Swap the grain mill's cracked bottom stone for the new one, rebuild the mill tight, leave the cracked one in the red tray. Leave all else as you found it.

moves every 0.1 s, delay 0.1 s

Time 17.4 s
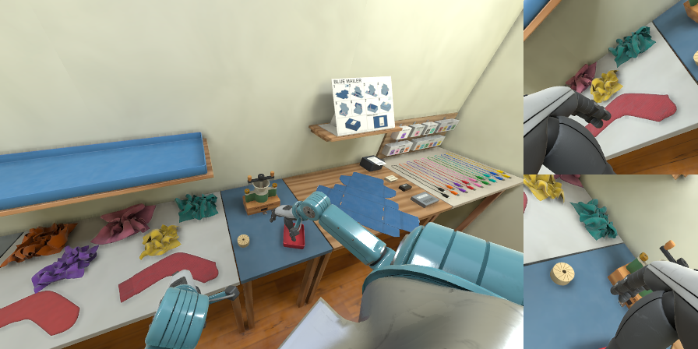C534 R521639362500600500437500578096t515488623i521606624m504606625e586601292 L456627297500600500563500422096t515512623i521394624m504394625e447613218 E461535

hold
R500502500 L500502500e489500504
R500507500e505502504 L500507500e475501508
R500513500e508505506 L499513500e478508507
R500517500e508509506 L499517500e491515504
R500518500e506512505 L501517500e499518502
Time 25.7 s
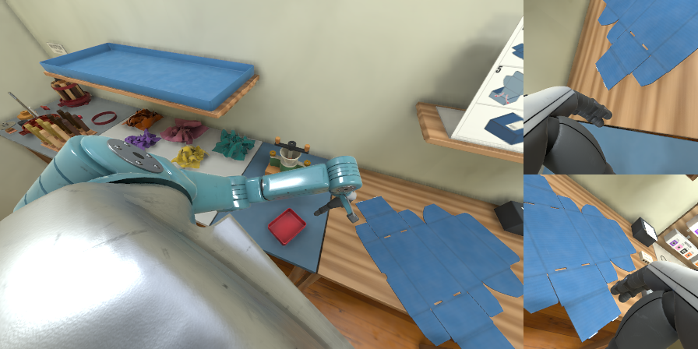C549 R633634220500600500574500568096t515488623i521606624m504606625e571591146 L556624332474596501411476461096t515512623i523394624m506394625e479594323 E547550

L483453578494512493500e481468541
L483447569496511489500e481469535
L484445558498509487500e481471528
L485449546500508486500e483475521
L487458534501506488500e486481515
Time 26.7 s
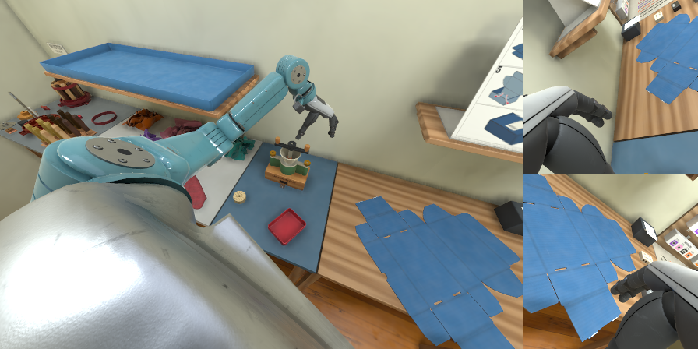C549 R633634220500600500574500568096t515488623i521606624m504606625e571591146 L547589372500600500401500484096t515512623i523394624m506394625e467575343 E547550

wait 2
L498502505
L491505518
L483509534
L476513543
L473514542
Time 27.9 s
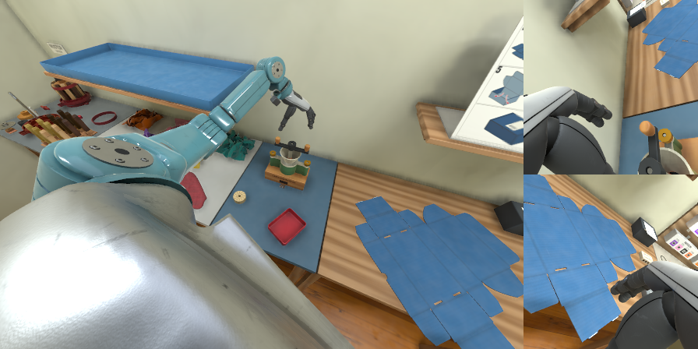C549 R633634220500600500574500568096t515488623i521606624m504606625e571591146 L534596394500600500401500484096t515512623i523394624m506394625e463571345 E547550

hold
L499506499t500499500i500505501m500502500
L499511500t500496501i500508501m500505500
L499513500t500495501i500507501
L499513500t500492501i501505500m500505500
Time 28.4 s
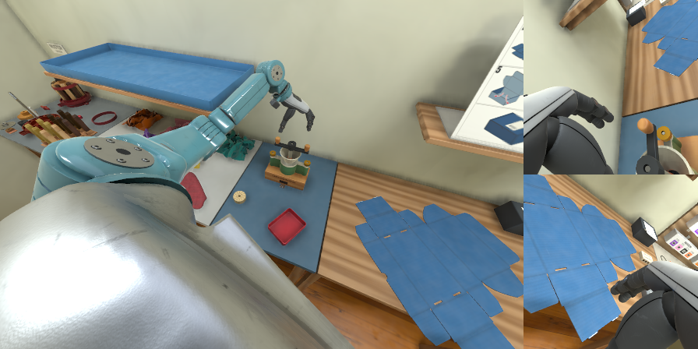C549 R633634220500600500574500568096t515488623i521606624m504606625e571591146 L534600394500600500401500484093t515509624i523402626m506398625e462572344 E547550

L499513500i501504500m500505500
L499513501t500495500i500504500m500505500
L500513501t500495500i500504500m500505500
L500512500t500495500i500504500m500505500
L500512500t500495500i500504500m500505500
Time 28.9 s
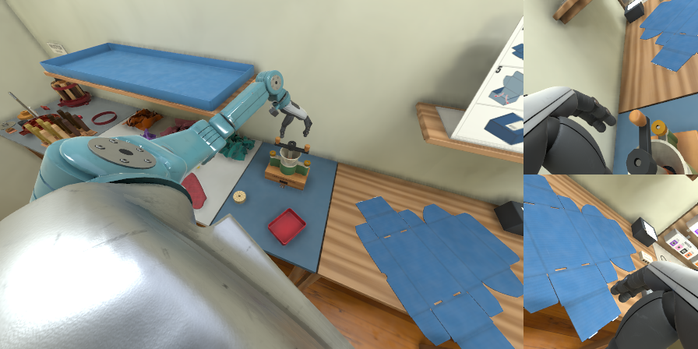C549 R633634220500600500574500568096t515488623i521606624m504606625e571591146 L533606394500600500401500484077t515499624i524409626m506406625e462574343 E547550

L500513500t500495500i500504500m500505500
L500513500t500495500i500504500m501505500
L500513500500501500500t500496500i500504500m501505500
L500512500t500496500i500505500m500505500
L500513500t500496500i500505500m500505500
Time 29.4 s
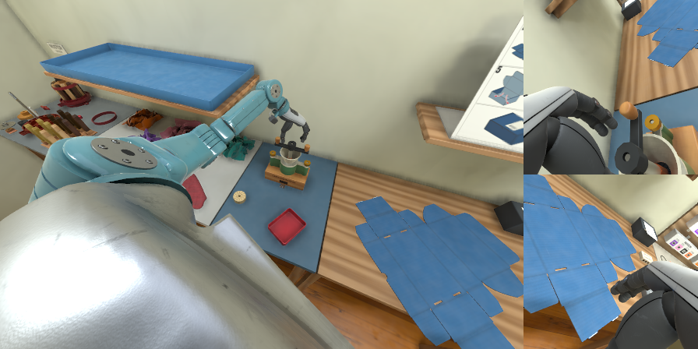C549 R633634220500600500574500568096t515488623i521606624m504606625e571591146 L533613394500600500401500485063t515492624i524415625m507414625e462576342 E547550

L500513500t500496500i500505500m500505500
L500511500t500496500i500505500m500505500
L500506500t500496500i500505500m500505500
Lt500496500i500505500m500505500
Lt500496500i500505500m500505500
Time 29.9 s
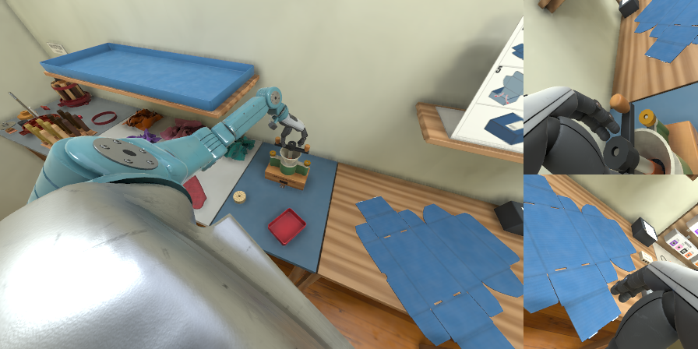C549 R633634220500600500574500568096t515488623i521606624m504606625e571591146 L533617394500600500401500485049t515486624i524423626m507421625e462578341 E547550

L500500500t500496500i500505500m500505500
Lt500496500i500505500m500505500
Lt500496500i500505500m500505500
Lt500496500i500506500m500505500
Lt500495500i500506500m500505500
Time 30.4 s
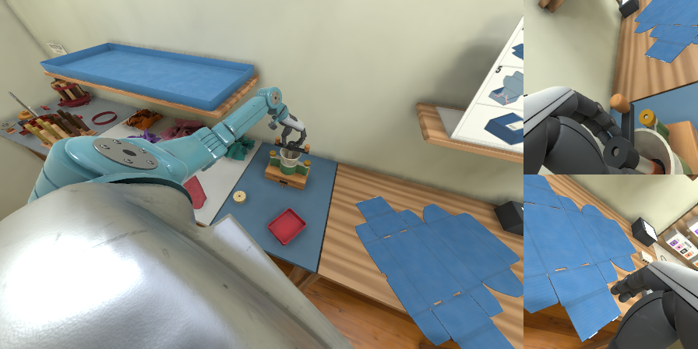C549 R633634220500600500574500568096t515488623i521606624m504606625e571591146 L533617394500600500401500485035t516481624i524431626m506429625e462578341 E547550

Lt500495500i500501500m500505500
Lt500495500m500502500
Lt500499499i500503499
Lt500488498i499509498m500506498
Lt502477493i498515496m499512495
Lt503470490i497518495m499516494
Lm499514494
Lt503470490i498518494m500515494
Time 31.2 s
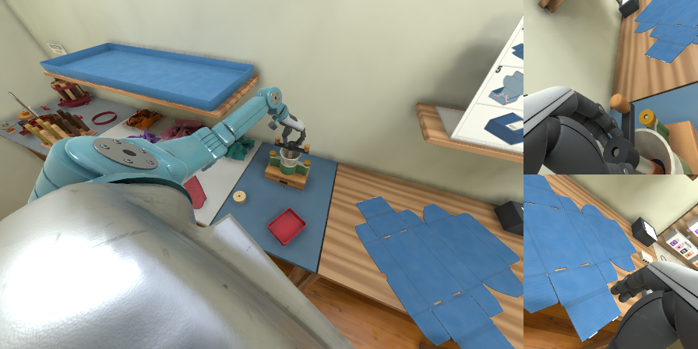C549 R633634220500600500574500568096t515488623i521606624m504606625e571591146 L533617394500600500401500485026t515475624i524434626m506434625e462578341 E547550

hold
L500500500500497500500
L499500500500492500500
L499500500500487500500
L499500500500483500500
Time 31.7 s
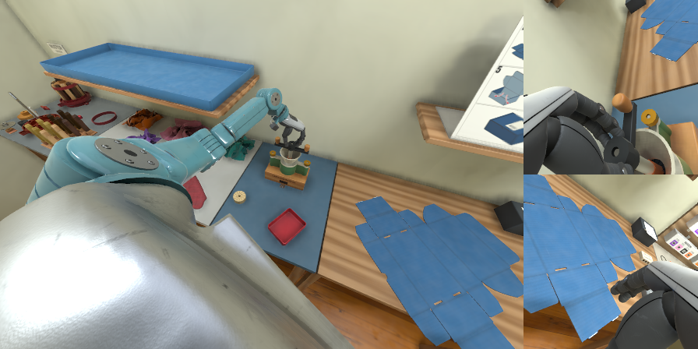C549 R633634220500600500574500568096t515488623i521606624m504606625e571591146 L533617394500600500403500474026t514475624i525435626m507434625e461579340 E547550

L499500500500478500500
L499500500500473500500t506470489
L499500500501469500500
L500500500501466500500
L500500500500464500500
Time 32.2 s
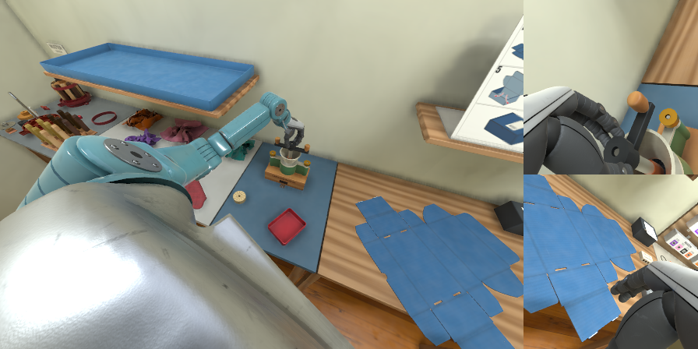C549 R633634220500600500574500568096t515488623i521606624m504606625e571591146 L533617394500600500427500431026t514475624i525435626m507434625e459584336 E547550

L500500500500463500500
L500500500500464500500
L500500500500465500500t506470489i496518494
L500500500500467500500
L500500499500469500500
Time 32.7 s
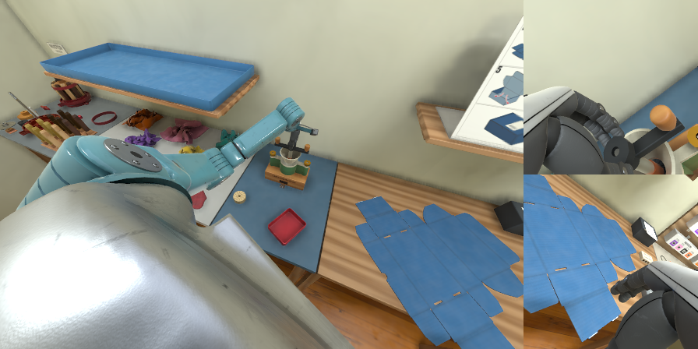C549 R633634220500600500574500568096t515488623i521606624m504606625e571591146 L533617395500600500483500402026t515475624i525434626m507434625e470588332 E547550

L500500499500477500500
hold
hold
L500500499500500500500
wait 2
Lt505477493i497514496m499511496
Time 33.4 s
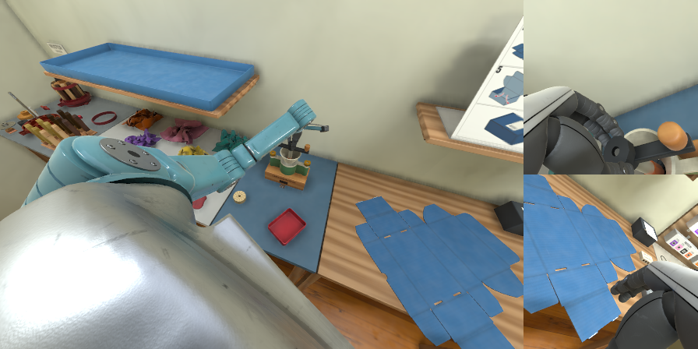C549 R633634220500600500574500568096t515488623i521606624m504606625e571591146 L533617394500600500503500400026t515475624i525434626m507434625e475588330 E547550

L500500500500501500500t502492499i499505499m500504499
Lt500501500i500499500m500499500
L500500500500503500500t499501500
L500501500500521500500t499501500i500499500m500498500
L503501501500538500500t500502500i500498500m500498500
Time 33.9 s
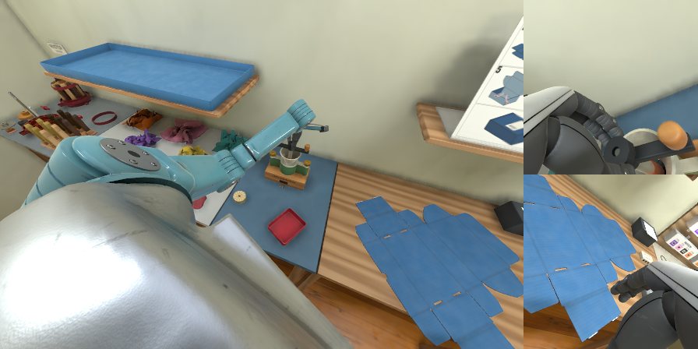C549 R633634220500600500574500568096t515488623i521606624m504606625e571591146 L533617394500600500498500400030t516477624i525432626m507432625e471589331 E547550

L513500507500533500500t500505500i500494500m500495500
L524499516500517500500t500509499i500489499m500489499
L525499529500506499500t500508499i499491499m500491499
L514499538m500495500
L487499533t498495500
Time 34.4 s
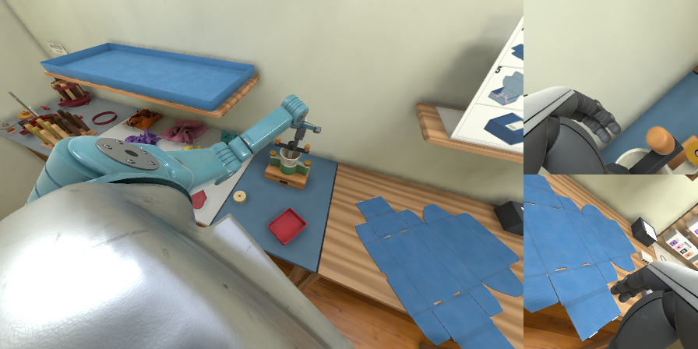C549 R633634220500600500574500568096t515488623i521606624m504606625e570591147 L542617402500600500460500408057t518494624i524421625m507421625e476581337 E547550

L466500517t495494500
L468501487t494497500
L485502462t494500500
L512500466t499501500
L530501487t503503501
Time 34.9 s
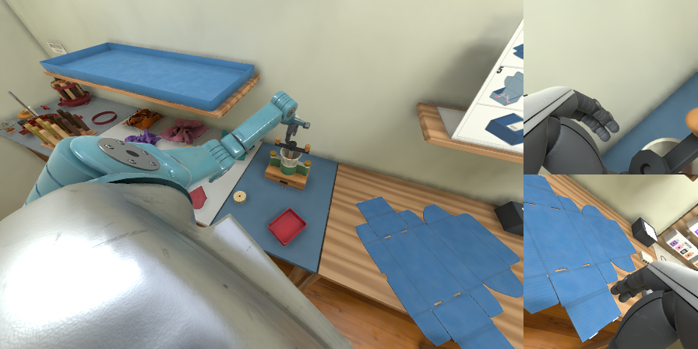C549 R633634220500600500574500568096t515488623i521606624m504606625e571591146 L533617400500600500460501408048t509483623i524420625m507421625e467586334 E547550

L531500515t508501501
L518500534t511492501
L490500535t505484501
L468500519t498485500
L468500487t495492500
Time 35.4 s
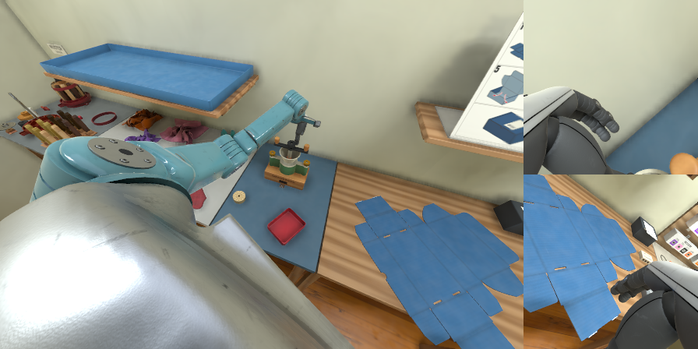C549 R632634219500600500574500568096t515488623i521606624m504606625e570591146 L538617408500600500461500408049t521485625i524420625m507421625e472581337 E547550

L485500462t495498499
L512501467t498505500
L531501487t503511501
L534500512t510508501
L523500531t517497502
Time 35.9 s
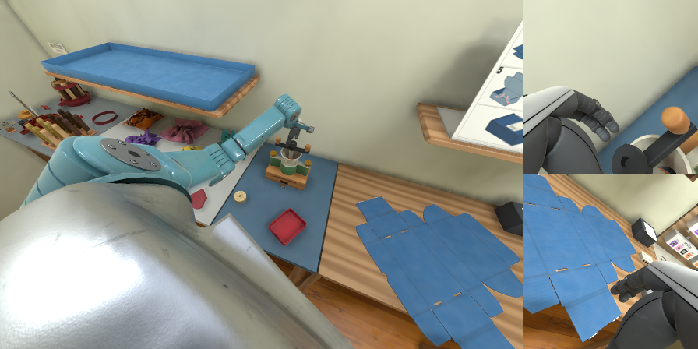C549 R633634220500600500574500568096t515488623i521606624m504606625e572591146 L538617399500600500460500408061t501497623i524420625m507421625e474584335 E547550

L498499534t519483502
L473501526t504475500
L467502492t498484499e465512497
L481501463t495494499
L510501464t493504500
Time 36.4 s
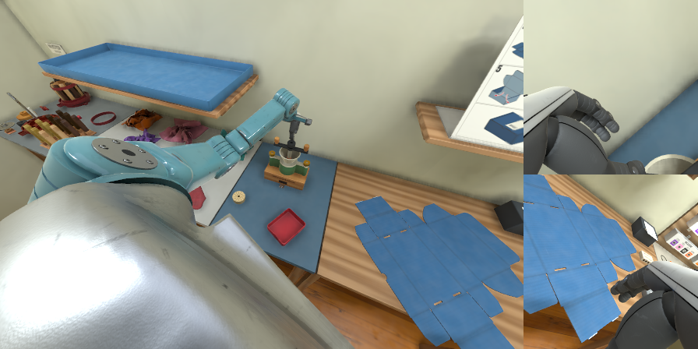C549 R633634219500600500574500568096t515488623i521606624m504606625e571591145 L533617405501600501461501408034t522469622i524420625m507421625e466584335 E547550

L533503482t497517503
L536503507t505522504
L525503522t512523505
L497504522t516524504
L471502513t512518501
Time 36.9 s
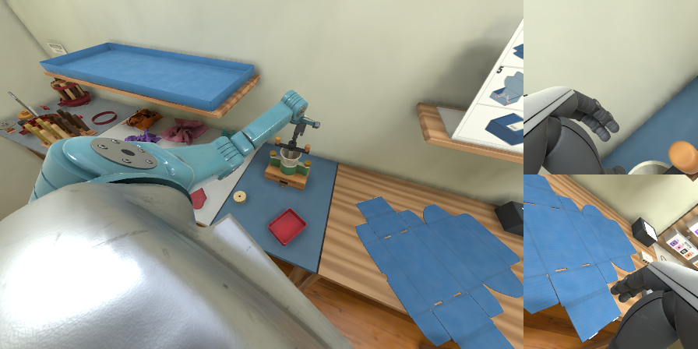C549 R632634220500600500574500568096t515488623i521606624m504606625e570591146 L541617407500600500460500408047t513483624i524420625m507421625e475580338 E547550

L469501486t508512500
L484502462t502512500
L512503462t502515500
L533501484t505511500
L530500516t499499500
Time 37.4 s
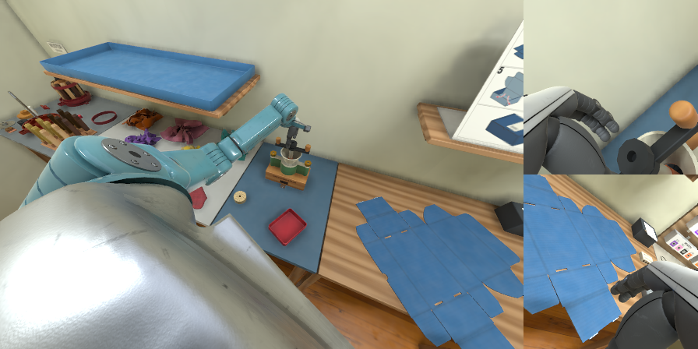C549 R633634220500600500574500568096t515488623i521606624m504606625e571591147 L536617398501600500460501408060t521495624i524420625m507421625e471586335 E547550

L514501534t495491500
L487500531t495490500
L468499516t493489500
L468501486t491494500
L483501461t494499500
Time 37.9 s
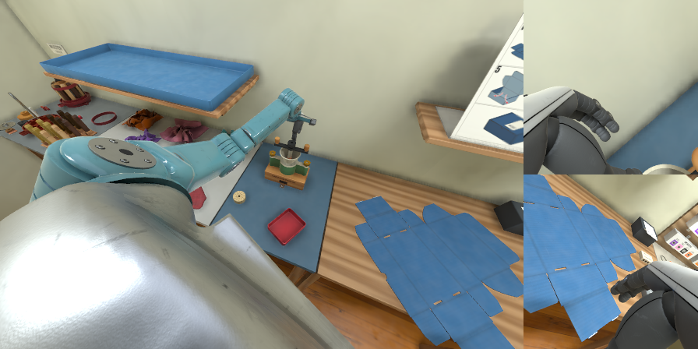C549 R633634220500600500574500568096t515488623i521606624m504606625e571591146 L534617408500600500461500408048t516484624i524420625m507421625e469583337 E547550

L498498460t499501500
L506496474
L505497489t503502500
hold
Lt502502500
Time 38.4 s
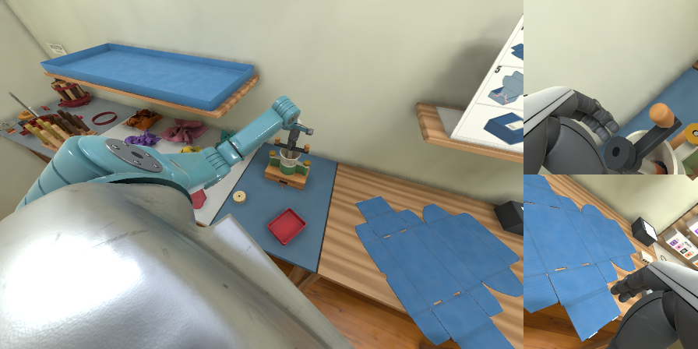C549 R633634220500600500574500568096t515488623i521606624m504606625e571591146 L533616395501600500461501408049t514485624i524420625m507421625e464588333 E547550

Lt501501500
hold
Lt500495500i500505500m500505500
L500500500
Lt500495500i500505500m500505500
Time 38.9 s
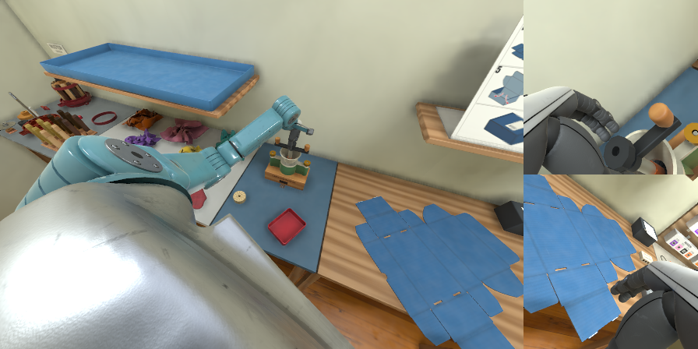C549 R633634220500600500574500568096t515488623i521606624m504606625e571591146 L533616395501600500461500408045t515483624i524423625m507423625e465588333 E547550

Lt500496500i500504500m500505500
Lt500496500i500504500m500505500
Lt500496500i500504500m500505500
Lt500496500i500504500m500505500
Lt500496500i500504500m500505500
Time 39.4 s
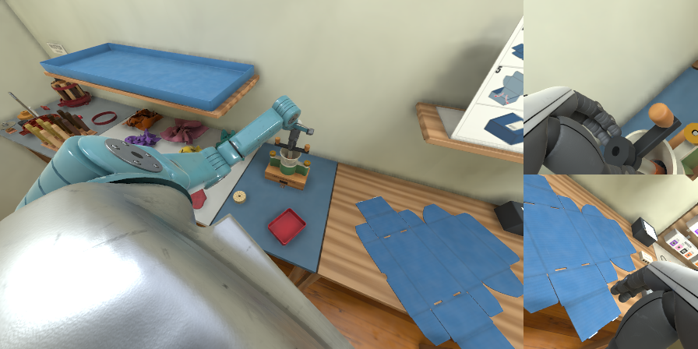C549 R633634220500600500574500568096t515488623i521606624m504606625e571591146 L533616394501600500461500408032t515478624i524430625m507431625e465588333 E547550

Lt500501500i500504500m499500500
Li500504500m500499500
L500499500t500494499i500501500m500503499
L500497500500500501500t501488498i499502499m500506498
L500496499t501491498
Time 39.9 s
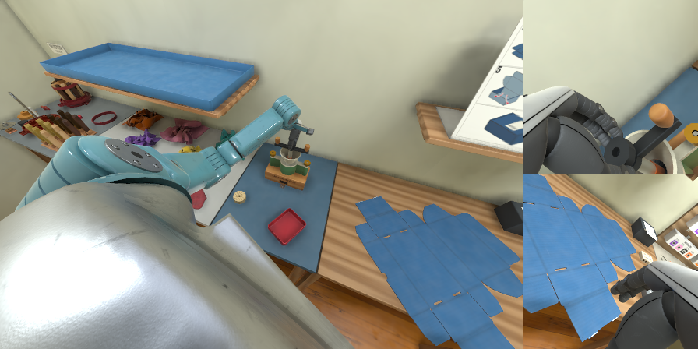C549 R633634220500600500574500568096t515488623i521606624m504606625e571591146 L533616394500600500461500408029t515477624i524432626m506433625e465587333 E547550

L500496500t500491498i499504499
L500497500
L500498500
Li500504499
hold
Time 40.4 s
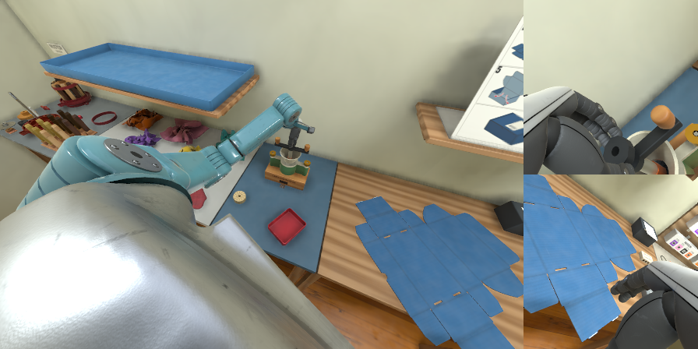C549 R633634220500600500574500568096t515488623i521606624m504606625e571591146 L533614394500600500461500408028t515476624i523432625m506433625e465587333 E547550

hold
L500490500
L499481499e499493507
L495479494500499500500
L489487488500497500500
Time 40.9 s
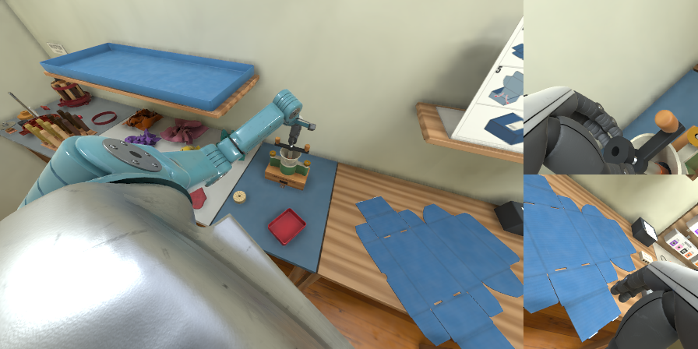C549 R633634220500600500574500568096t515488623i521606624m504606625e571591146 L533609394500600500461500408028t515476624i524433625m506433625e464585335 E547550

L481501478500494500500
L473515471500491500500
L470524467499489500500
L470527467499488500500t500489498i499505499m500506498
L471529467500488500500t500488498m500507498
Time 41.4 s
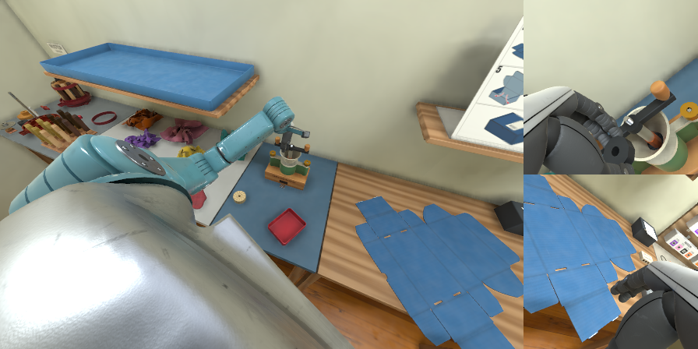C549 R633634220500600500574500568096t515488623i521606624m504606625e571591146 L521614381500600500474500403028t515476624i524433625m506433625e451594326 E547550

L471530467500489501500
L472531468499489501500t501487497
L472531468499489500500
L472532469500489500500e474508469
L472532469500489501500e476506469
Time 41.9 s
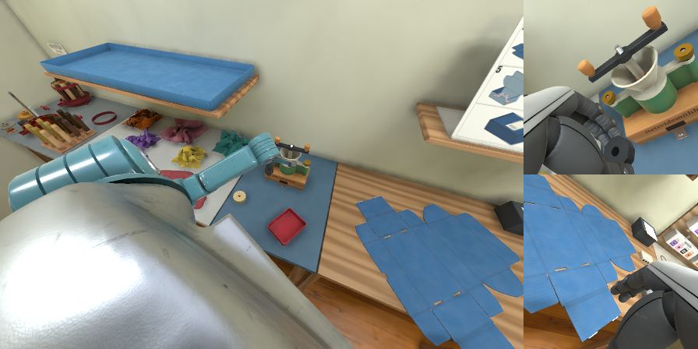C549 R633634220500600500574500568096t515488623i521606624m504606625e571591146 L506630364501600500495500400028t515475624i524433625m506433626e437600310 E547550

L473533469500488501500e479505467
L473534469500488500500e481504465
L474535470500489500500e482503465
L474535471500489500500e485502466
L476537472499489501500e489501468
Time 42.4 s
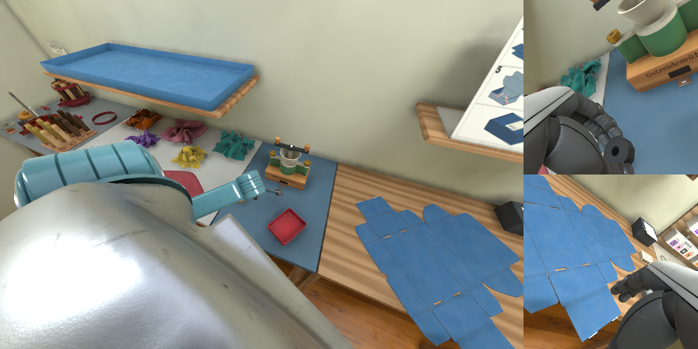C549 R633634220500600500574500568096t515488623i521606624m504606625e571591146 L491648348500600500515500401028t515475624i524433625m506433626e426602292 E547550

L478538475499489501500e493501472
L485535483500492500500
L492530491m499508497
L497522497500499500500
L499514499
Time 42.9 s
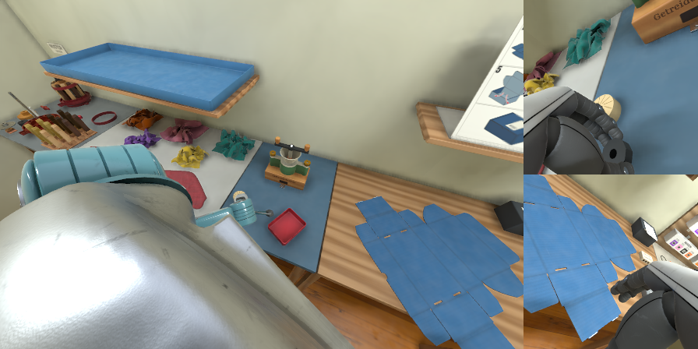C549 R633634220500600500574500568096t515488623i521606624m504606625e571591146 L483665339500600500529500404026t516475624i523435625m506432626e425603283 E547550

L500507500
hold
hold
Lt499491498i500502499m500506498
Lt500497500i500501500m500502500
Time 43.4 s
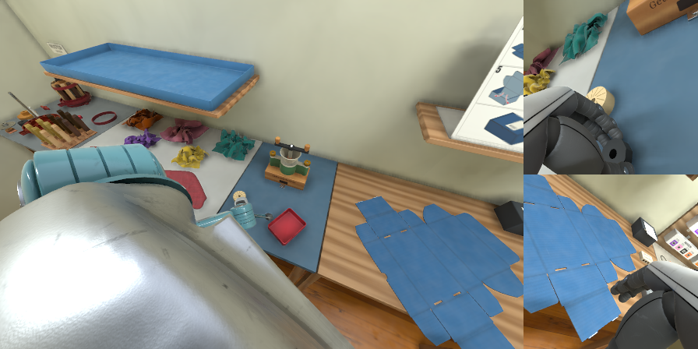C549 R633634220500600500574500568096t515488623i521606624m504606625e571591146 L483668339500600500529500404026t516475624i523435625m506432626e426603282 E547550

Lt500501500i500499500m500499500
Lt500501500i500498500m500499500
Lt500501500i500498500m500498500
L500499501t500502500i500497500m500498500
L500492501t500506500i500494501m500494500
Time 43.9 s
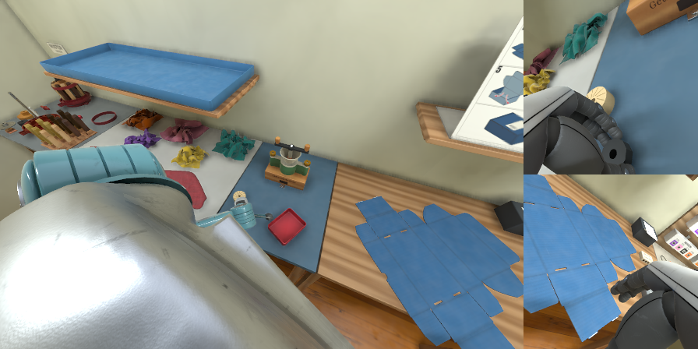C549 R633634220500600500574500568096t515488623i521606624m504606625e571591146 L483668339500600500529500404031t516477625i523432625m506430626e426603282 E547550

L501484501t500502500i500497501m500498500
L505474504500502500500t500503500i500495501m500496500
L509467510500505500500i500497500e498497515
L516462519500508500500e502498525
L521461524500510500500m501500500e508499531
